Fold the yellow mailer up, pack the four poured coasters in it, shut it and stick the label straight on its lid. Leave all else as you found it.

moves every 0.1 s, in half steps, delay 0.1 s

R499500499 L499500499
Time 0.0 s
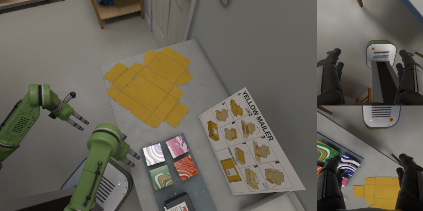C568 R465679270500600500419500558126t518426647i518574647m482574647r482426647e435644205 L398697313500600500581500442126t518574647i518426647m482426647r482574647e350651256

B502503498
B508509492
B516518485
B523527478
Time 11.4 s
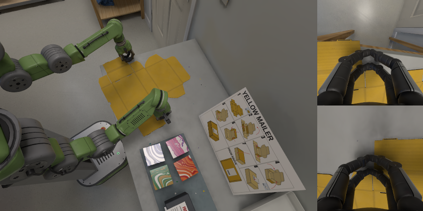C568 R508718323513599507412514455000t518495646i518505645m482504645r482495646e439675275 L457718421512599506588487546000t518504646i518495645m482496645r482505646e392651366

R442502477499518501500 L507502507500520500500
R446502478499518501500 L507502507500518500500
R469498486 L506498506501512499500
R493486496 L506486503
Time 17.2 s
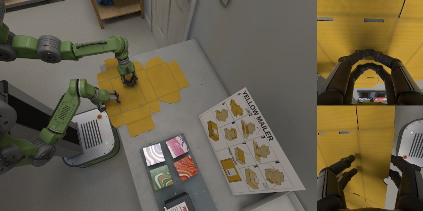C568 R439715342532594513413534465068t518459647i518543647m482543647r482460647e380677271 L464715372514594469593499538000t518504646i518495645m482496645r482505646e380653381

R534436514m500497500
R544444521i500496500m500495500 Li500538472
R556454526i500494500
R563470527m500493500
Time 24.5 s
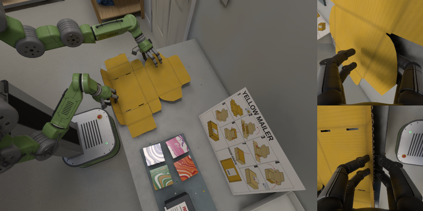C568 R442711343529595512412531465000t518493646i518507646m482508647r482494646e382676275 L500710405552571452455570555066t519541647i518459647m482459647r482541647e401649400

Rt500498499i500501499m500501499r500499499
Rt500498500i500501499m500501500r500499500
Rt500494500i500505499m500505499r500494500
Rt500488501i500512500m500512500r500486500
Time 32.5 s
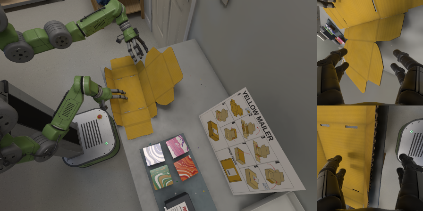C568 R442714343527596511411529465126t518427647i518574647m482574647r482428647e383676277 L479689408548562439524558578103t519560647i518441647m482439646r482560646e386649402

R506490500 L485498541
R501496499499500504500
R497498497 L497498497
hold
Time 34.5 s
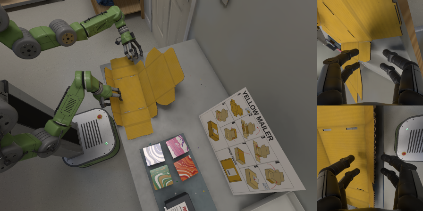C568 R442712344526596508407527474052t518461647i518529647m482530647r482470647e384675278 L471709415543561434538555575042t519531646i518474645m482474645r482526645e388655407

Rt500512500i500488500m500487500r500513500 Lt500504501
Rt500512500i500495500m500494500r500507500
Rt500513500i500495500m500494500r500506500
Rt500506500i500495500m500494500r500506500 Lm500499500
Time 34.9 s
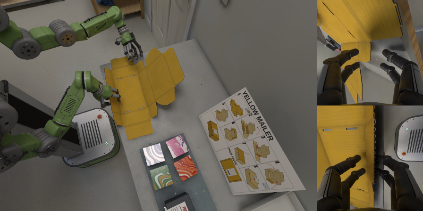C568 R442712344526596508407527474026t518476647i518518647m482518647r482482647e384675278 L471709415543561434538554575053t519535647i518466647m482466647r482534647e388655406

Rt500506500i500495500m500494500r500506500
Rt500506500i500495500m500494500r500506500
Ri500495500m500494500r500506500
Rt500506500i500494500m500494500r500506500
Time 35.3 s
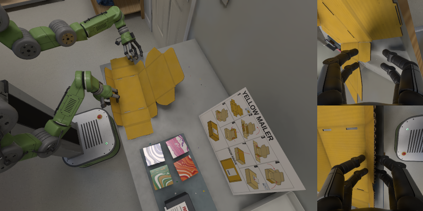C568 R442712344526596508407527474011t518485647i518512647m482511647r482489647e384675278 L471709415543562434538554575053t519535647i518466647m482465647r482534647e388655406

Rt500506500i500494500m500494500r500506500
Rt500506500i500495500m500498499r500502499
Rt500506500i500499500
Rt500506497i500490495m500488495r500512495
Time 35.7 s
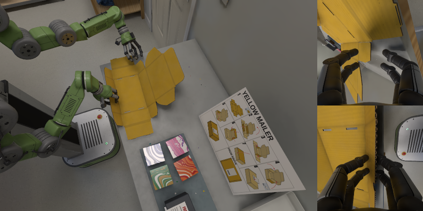C568 R442712344526596508407528474001t518491647i518508648m482508648r482491648e384675278 L471709415543562434538554575053t519535647i518466647m482465647r482534647e388655406

Rt500516491i500474485m500472485r500528485
Rt500525483i500462472m500460472r500539473
Rt500527481i500459469m500458468r500541469
Rt500526483r500541470
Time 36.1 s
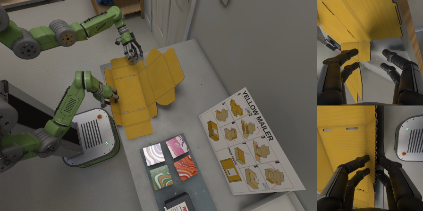C568 R442712344526596508408528474000t518494646i518506646m482506647r482494646e384675278 L471709415543562434538554575053t519535647i518466647m482465647r482534647e388655406

hold
hold
R499500496
hold
hold
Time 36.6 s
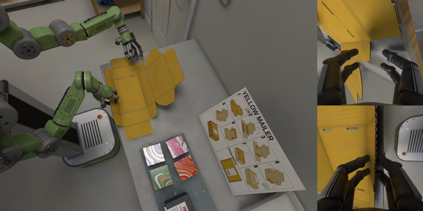C568 R442712344526596508408528474000t518494645i518506646m482506647r482494646e384675278 L471709415543561434538554575053t519535647i518466647m482465647r482534647e388655406

hold
R517496508493496513500 L497498509501496499500
R536494515489492528500 L495498517501492499500
R546492519489490534500 L493500521500490500500
R544492518489488531500 L495500520499490501500
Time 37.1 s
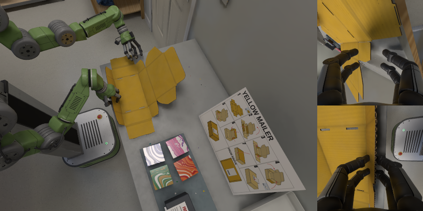C568 R446712346513599505406514469000t518494645i518506646m482506647r482494646e392673289 L471709418546562436535554577053t519535647i518466647m482465647r482534647e386655407

R524500510493492518500 L495500511500492500500
R503508500
Rr500540471
hold
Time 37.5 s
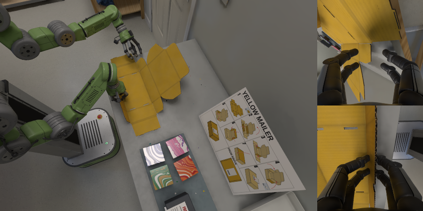C568 R450712348502600501406502465000t518494645i518506646m482506647r482494646e397670294 L470709420549562438531554578053t519535647i518466647m482465647r482534647e385656406

hold
R497506497499500501500
hold
hold
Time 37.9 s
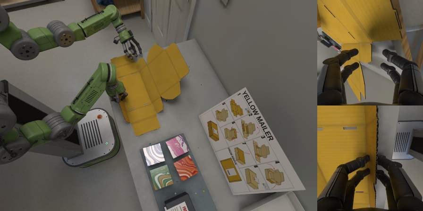C568 R450712348502600501406502465000t518494645i518506646m482506647r482494646e397670294 L470709420548562438531554578053t519535647i518466647m482465647r482534647e385656406

L512498473499498501500
L526498447497496503500
L533500434496494504500
L530498437497494503500
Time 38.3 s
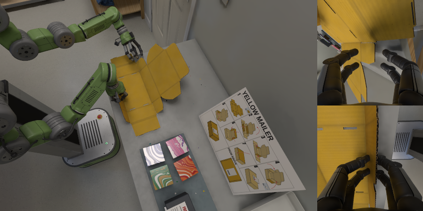C568 R450712348502600501406502465000t518494645i518506646m482506647r482494646e397670294 L474709413549562438529555578053t519535647i518466647m482465647r482534647e385657402

L509482448497496500500
Rt500525484i500459468r500539472 L488466458497496500500e474496469
Re501508501 L478460454e467492468
L479460447
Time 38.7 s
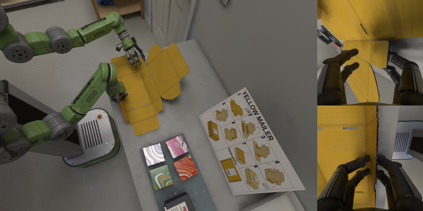C568 R450712348502600501406502465000t518494645i518506646m482506647r482494646e398670294 L475705403550561439526557578054t519536647i518466647m482465647r482534647e380657395

L492470439
L503480439
L506490459
L503498489
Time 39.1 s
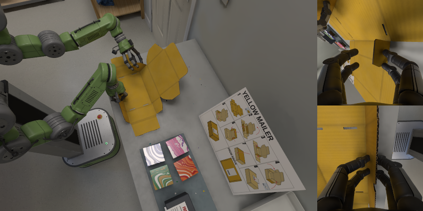C568 R450712348502600501406502465000t518494645i518506646m482506647r482494646e398671294 L474699391550561439525557578054t519535647i518466647m482465647r482538647e376657390

L496510535r500496499
L490522571r500496499
L473522585
Rt500524485i500459469m500458467r500539473 L456518580501504499500r500500501
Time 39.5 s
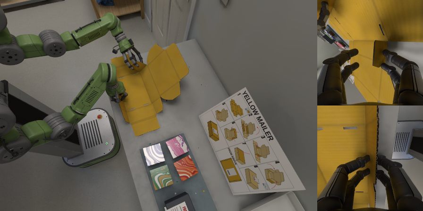C568 R450712348502600501406502465000t518494645i518507646m482506647r482494646e398671294 L473702400550561438526558577053t519535647i518466647m482465647r482534646e379657395

L443514556510518490500r500501501
L438512529517534483500r500501500
L441510509519544477500
Ri500459468 L445510502521548476500
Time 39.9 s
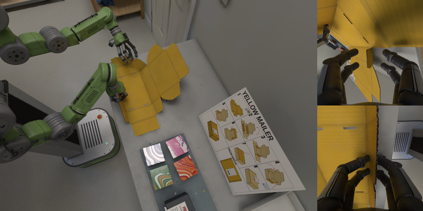C568 R450712348502600501406502465000t518494645i518506646m482506647r482494646e398671294 L460705411545561435544549576053t519535647i518466647m482465647r482535647e377657399

L446512501522548474500
L446512498522548474500
L446510498521548476500
L446508498521548476500
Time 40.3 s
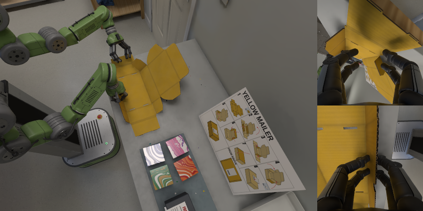C568 R450712348502600501406502465000t518494645i518506646m482506647r482494646e398671294 L449708411534564431575526561053t519535647i518466647m482465647r482535646e374659398

L446510498521548476500
L446510498521548476500
L446510498521548476500
L453508494519546477500
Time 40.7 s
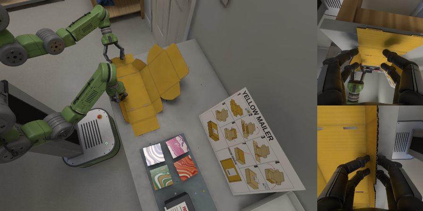C568 R450712348502600501406502465000t518494645i518506646m482506647r482494646e398671294 L437710411522570432594502533053t519535647i518466647m482465647r482535646e371660396

L478506471514528486500
L506502445504510496500
L523500430500502500500
L530496434
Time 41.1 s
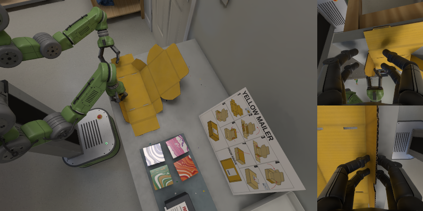C568 R450712348502600501406502465000t518494645i518506646m482506647r482494646e398671294 L434711403517573434598492517053t519535647i518466647m482465647r482535646e368662390

L542492463
L556486491
L564482495
Ri500458467 L563484481
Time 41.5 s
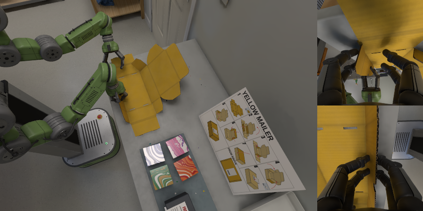C568 R450712348502600501406502465000t518494645i518506646m482506647r482494646e398671294 L444710397516573434598492516053t519535647i518466647m482463647r482535646e374662392

L553488460500502500500
L539492443500504500500m500503500
L517500433501504499500m500505499
L499504435501506499500
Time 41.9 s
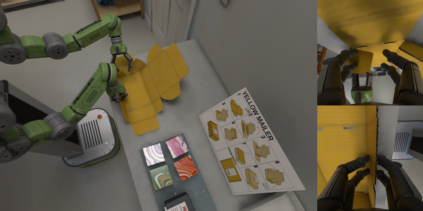C568 R450712348502600501406502465000t518494645i518506646m482506647r482494646e398671294 L454708388514573434599493514053t519535647i518466647m482464647r482535646e378662390

L494504458
L497500492
L496498538499494499500
L493494576499490499500m500499501
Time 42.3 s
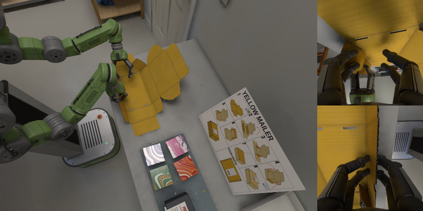C568 R450712348502600501406502465000t518494645i518506646m482506647r482494646e398671294 L454708382513574434599492511053t519535647i518466647m482468646r482535646e377662389

L477494592500492500500m500498501
L463492592501496501500
Rt500523486m500457466r500538474 L462484591503494503500m500499500
L473468591504488507500m500499500
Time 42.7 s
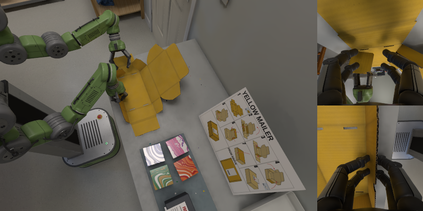C568 R450712348502600501406502465000t518494645i518506646m482506647r482494646e398671294 L448707401517573434598492517053t519535647i518466647m482466647r482535646e377659396

L482454588507476513500
L488446578512470517500
L492464545509478511500
L496486516
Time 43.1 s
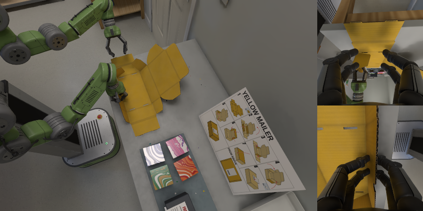C568 R450712348502600501406502465000t518494645i518506646m482506647r482494646e398671294 L445698419521578442594499533053t519535647i518466647m482465647r482535646e378653401

hold
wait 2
L500498497
hold
L500498497
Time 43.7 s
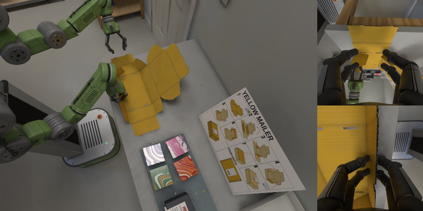C568 R450712348502600501406502465000t518494645i518506646m482506647r482494646e398671294 L445697420522579442594500535053t519535647i518466647m482465647r482535646e378653401

hold
hold
R499494496501500501500 L510490530t500503500i500497500m500497500r500503500
R498484493506500503500 L521480562t500508500i500491500m500492500r500508500
R501478493510500504500i500458466 L527474579t500513500i500486500m500486500r500513500
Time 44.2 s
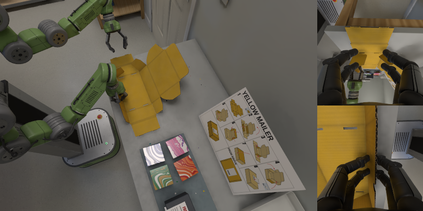C568 R450710347501600503406502465000t518494645i518506646m482506647r482494646e397671293 L447696426522578442594500535060t519538647i518462647m482462647r482538646e381650406

R501478493513500504500 L521482576501500501500t500516500i500483500m500483500r500517500
R501478490513500504500 L515508562t500512500
R500478489513500504500 L509542545503500500500
R500480489514500505500 L505566527
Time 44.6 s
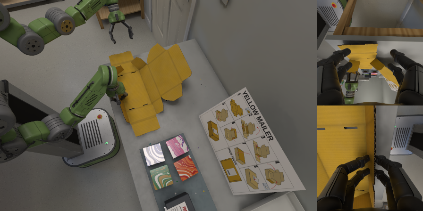C568 R451706346498599512406502465000t518494645i518506646m482506647r482494646e396669291 L451698440521578441594501534092t519554647i518446647m482446647r482554647e388647417

R501482490514500505500 L502576513
R500490494 L503572497m500499500
R500496497 L508562483
L514538466
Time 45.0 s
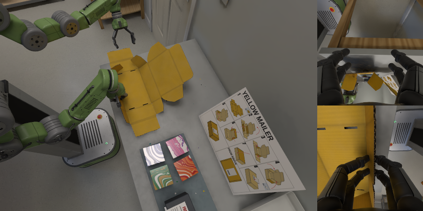C568 R451703345496598517406502465000t518494645i518506646m482506647r482494646e396669290 L453712440521579442594500534093t519555647i518446647m482445647r482554646e390654419

L516518449
L519504440
R499502499500500500500 L519500440
R496520507489500497500 L513498455
